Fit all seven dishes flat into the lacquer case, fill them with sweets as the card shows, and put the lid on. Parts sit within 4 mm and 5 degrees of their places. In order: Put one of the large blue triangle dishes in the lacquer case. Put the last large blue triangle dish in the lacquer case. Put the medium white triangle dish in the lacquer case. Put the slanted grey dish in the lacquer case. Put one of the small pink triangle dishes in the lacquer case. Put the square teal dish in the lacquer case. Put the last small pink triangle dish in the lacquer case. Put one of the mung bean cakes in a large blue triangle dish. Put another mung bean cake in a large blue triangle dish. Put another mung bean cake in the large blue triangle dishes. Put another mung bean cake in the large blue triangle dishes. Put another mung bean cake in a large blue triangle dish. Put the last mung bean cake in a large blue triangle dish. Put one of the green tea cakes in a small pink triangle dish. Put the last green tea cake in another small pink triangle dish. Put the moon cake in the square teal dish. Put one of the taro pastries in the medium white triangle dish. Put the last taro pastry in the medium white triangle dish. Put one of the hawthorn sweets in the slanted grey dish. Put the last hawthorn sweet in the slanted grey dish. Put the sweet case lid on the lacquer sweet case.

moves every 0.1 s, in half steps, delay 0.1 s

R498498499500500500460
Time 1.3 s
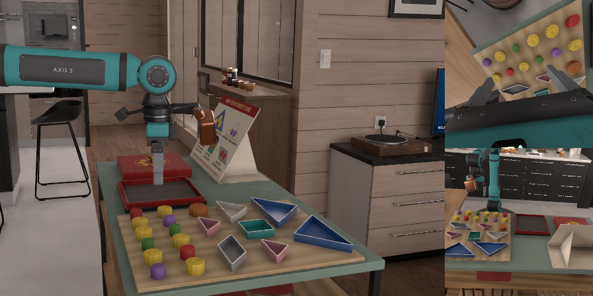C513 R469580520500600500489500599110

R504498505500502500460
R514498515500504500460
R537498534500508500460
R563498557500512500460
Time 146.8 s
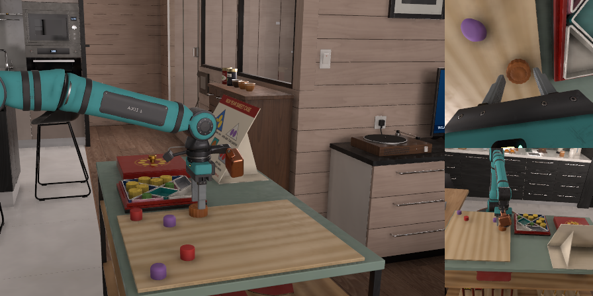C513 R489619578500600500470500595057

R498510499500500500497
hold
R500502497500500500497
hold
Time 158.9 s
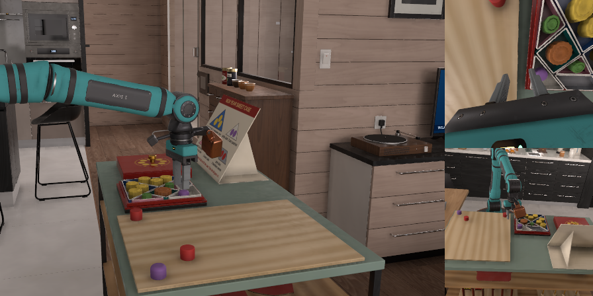C513 R475608582500600500446499584041

R494498329
R494498329
R494498329
R494496329
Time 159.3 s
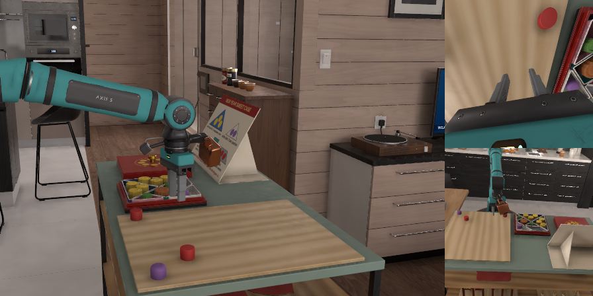C513 R475608555500600501446499584041

R494498329
R492498328
R494498329
R494498329
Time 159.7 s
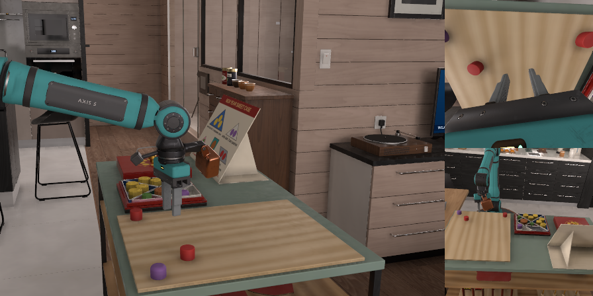C513 R474608528500600501446499584041

R494500329
R495504334
R494508343
R494514371
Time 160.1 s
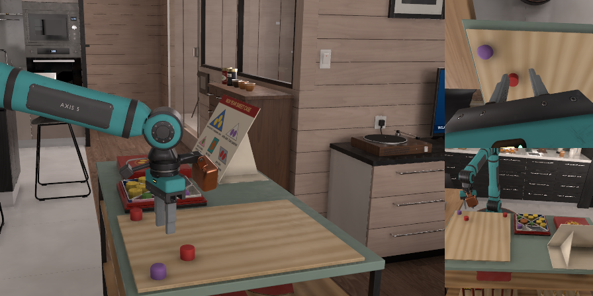C513 R473608501500600501446499584041

R496520402
R497522439
R499520467
R498512486
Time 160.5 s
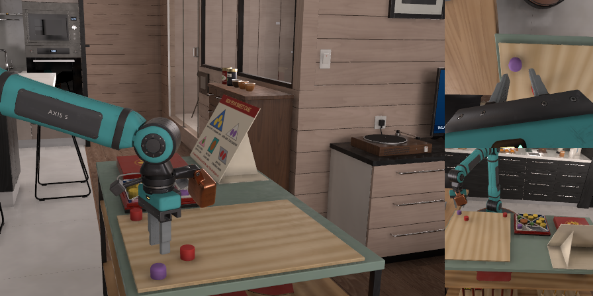C513 R473612486500600501446499584041

hold
hold
hold
hold
hold
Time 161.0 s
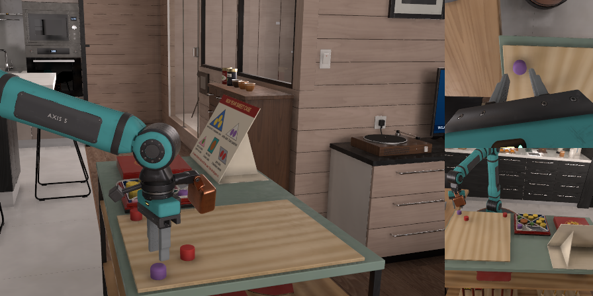C513 R473613484500600500446500584041

R499498502
R498498503
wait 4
R497506500
R496516502
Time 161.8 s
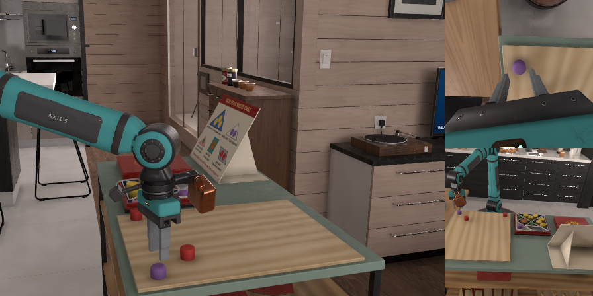C513 R473613485500600500446500584041

R496528502
R497534500
R497530500
R497522500500500500497
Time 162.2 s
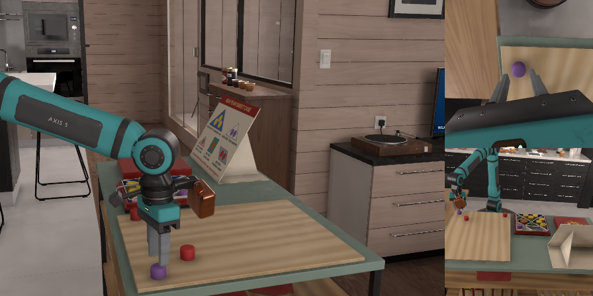C513 R472617485500600500446500584041

R499514502
R499510502
R500506500500500500497
hold
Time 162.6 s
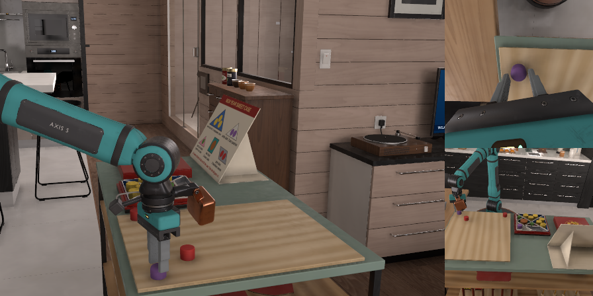C513 R472620485500600500446500584035

R498500499500500500497
R497498500
R497498500501500498497
hold
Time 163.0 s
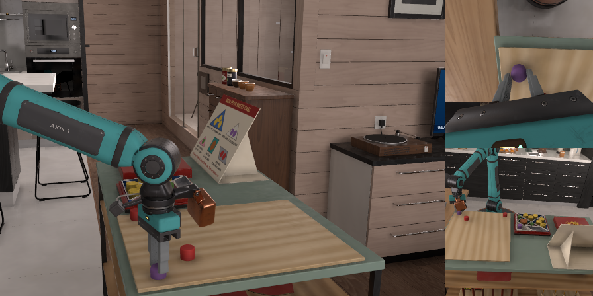C513 R472621485500600500446500584031

R497498500500500500497
hold
hold
R499498502500500500497
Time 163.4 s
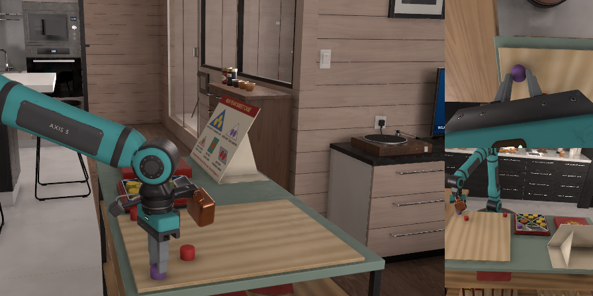C513 R472621485500600500446500584029

hold
hold
R498484499
R499466502
R498440516500500500497
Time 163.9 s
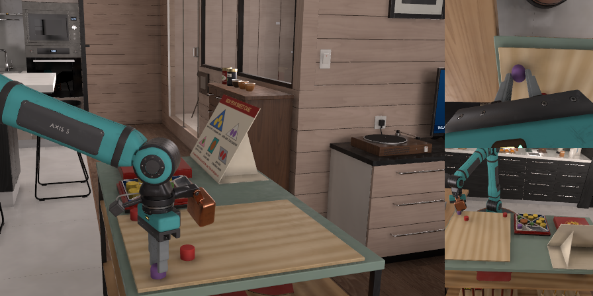C513 R472619485500600500446500584027

R501422540
R502426580
R507440618
R508464648
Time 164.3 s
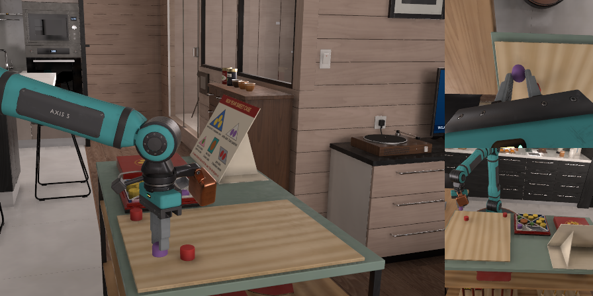C513 R473608495500600500446500584026

R507480662
R507492667
R507496667501500498500
R507498667
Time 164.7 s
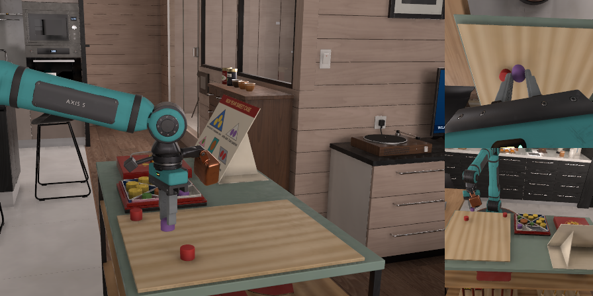C513 R475606521500600499446500584026

R507500667
R508498668
R509498666
R509500666
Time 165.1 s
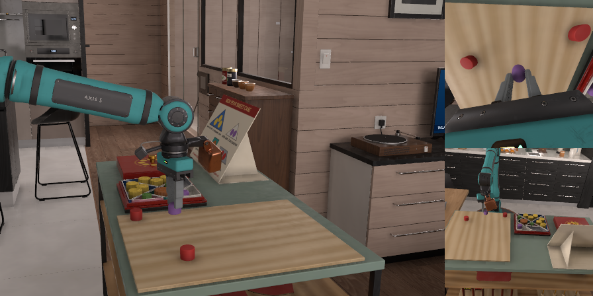C513 R476606547500600499446501584026

R508498665
R507500667
R507498667
R509500666
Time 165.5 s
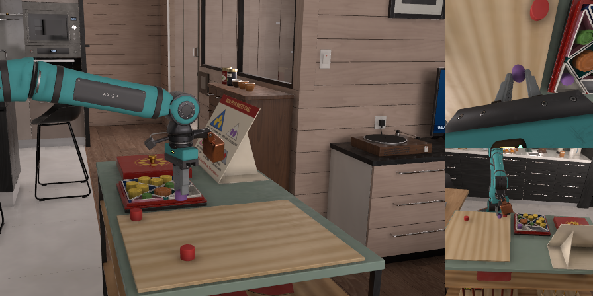C513 R478606574500600499446501584026

R509500663
R510502659
R508504648
R506508622
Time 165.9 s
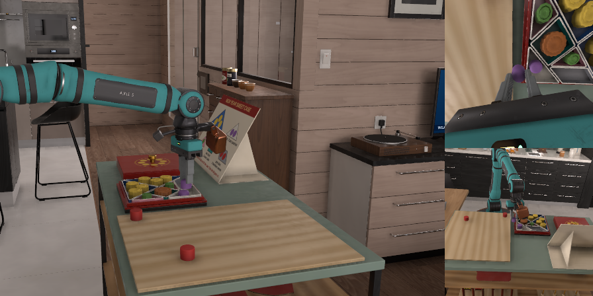C513 R479606600500600499446501584026

R504512594
R502514560
R501512533
R500508514
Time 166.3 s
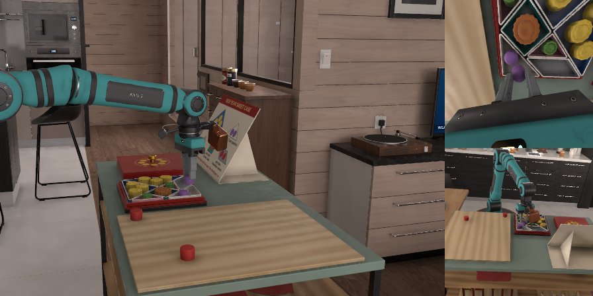C513 R480609613500600500446500584026

hold
hold
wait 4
R499496494
hold
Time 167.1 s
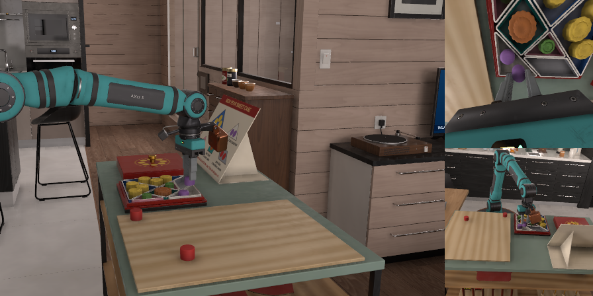C513 R480609613500600500446500584026

hold
hold
hold
R498508499
R498520499
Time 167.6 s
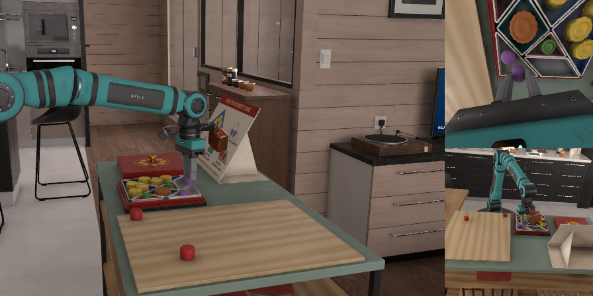C513 R480610613500600500446500584026

R500534500
R500540500
R498536499
R497528498500500500515
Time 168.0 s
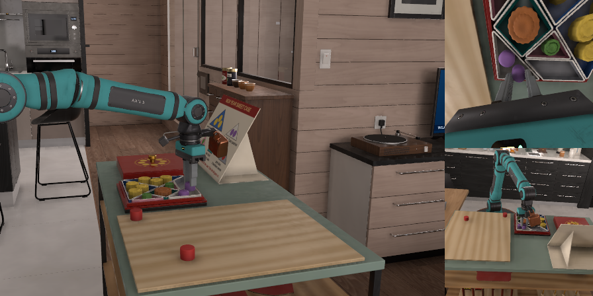C513 R480616613500600500446500584026

R500516497
R500506497
hold
hold
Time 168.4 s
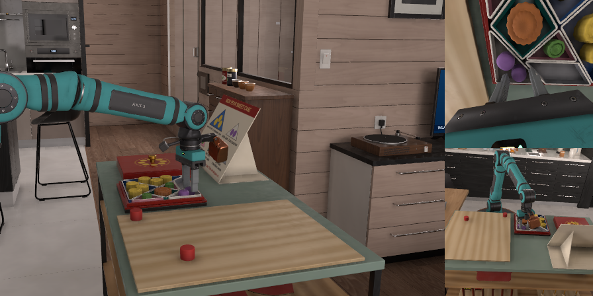C513 R481618613500600500446500584041

hold
R497482498
R495464494
R478444472
R457436443
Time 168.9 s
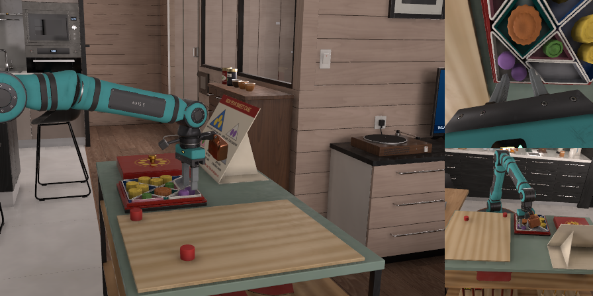C513 R480614612500600500446500584041

R430446406
R409464379
R398482364
R394492359
